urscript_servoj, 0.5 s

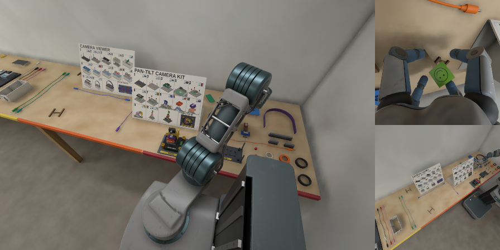R joints 116 2 39 102 -30 30 -63, -70 -586 47, 35 -27 -90, 71 -55 44, 55, tips 0 -51 157, 51 0 157, 0 22 159, -50 0 158. Torso joints 582. Base. Head -74 50. Camera -40 89 749, 17 -61 -77, -96 -27 0
servoj([2.0166, 0.0383, 0.6806, 1.7834, -0.5276, 0.5289, -1.0909])
rq_move(168)
set_thumb([0.000, -0.051, 0.157])
set_index([0.051, 0.000, 0.157])
set_middle([0.000, 0.022, 0.159])
set_ring([-0.050, 0.000, 0.158])
set_torso([0.582])
set_base([0.000, 0.000, 0.0000])
set_head([-1.2987, 0.8782])

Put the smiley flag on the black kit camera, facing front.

servoj([2.0343, 0.0481, 0.6794, 1.7953, -0.5623, 0.5156, -1.1036])
set_thumb([0.000, -0.052, 0.157])
set_ring([-0.051, 0.000, 0.158])
set_base([0.000, 0.000, -0.0001])
